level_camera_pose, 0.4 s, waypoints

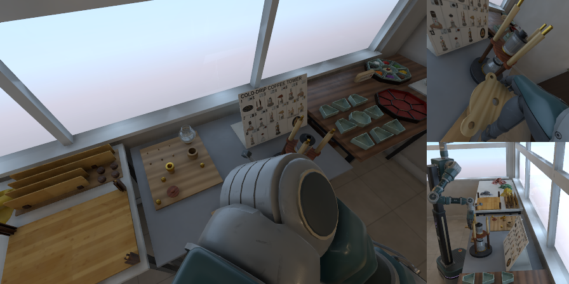R 229 692 320, 1 100 0, 85 -1 53, 96, tips 15 -16 121, 21 113 121, 4 110 124, -13 105 122, -27 100 105. Base. Head -61 53. Camera 843, 0 80 60, 100 0 0
R557673330501600500585499553096t500500500i500500500m500500500r500500500l500500500 B500500500 E500500

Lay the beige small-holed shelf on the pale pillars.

R559647335501600500569499573096t498523504i499481506m500489501r502495501l500503498
